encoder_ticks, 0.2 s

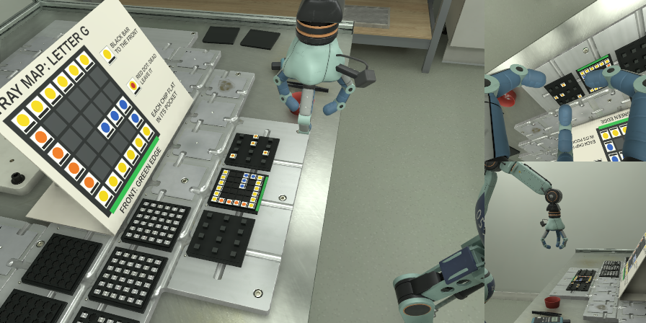R joints 13 10 110 2 52 -29, 409 -98 170, 0 0 -100, 97 25 0, 50, tips 0 -33 134, 29 17 134, -28 16 134. Torso joints 278. Base. Camera 508 445 606, 3 -71 -70, -100 1 -5
2201,2157,3303,2070,2644,1722,50,0,-33,134,29,17,134,-28,16,134,278,0,0,2048

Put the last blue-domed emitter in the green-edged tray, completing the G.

done
